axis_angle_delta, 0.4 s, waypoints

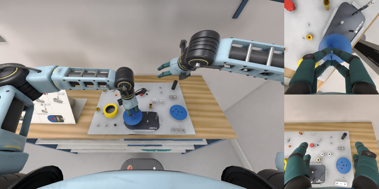R 501 -151 279, 60 0 -80, 0 -100 0, 112, tips 19 -66 131, 19 66 131, -19 66 131, -19 -66 131. L 378 59 125, 0 -1 -100, -87 -50 0, 0, tips 18 8 130, 19 -8 131, -19 -9 131, -19 7 131. Base. Head 0 52. Camera 130 0 575, 62 0 -78, 0 -100 0

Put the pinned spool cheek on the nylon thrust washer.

right position: 0.0 0.0 0.0; thumb: 0.0 0.0 0.0; index: 0.0 0.0 0.0; middle: 0.0 0.0 0.0; ring: 0.0 0.0 0.0
left position: 0.0 0.0 -1.0; thumb: 0.0 -1.4 -0.8; index: 0.0 2.4 -1.4; middle: 0.0 2.2 -1.2; ring: 0.0 -2.2 -1.3
base: 0.0 0.0 0.0
